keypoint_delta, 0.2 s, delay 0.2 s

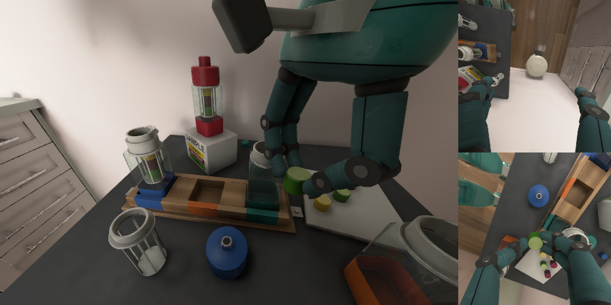R 73 101 120, 0 100 0, -37 0 93, 17, tips 0 -18 145, 12 16 147, -12 17 146. L -399 -62 268, 0 100 1, -100 0 5, 126, tips 0 75 145, 12 -74 147, -12 -74 147. Base. Head 4 33. Camera 255, 0 55 84, 100 0 0

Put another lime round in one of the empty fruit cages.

R403501489494500514505500487t500504499i500496499m500496499 L500500500500500500500500500 B500500500
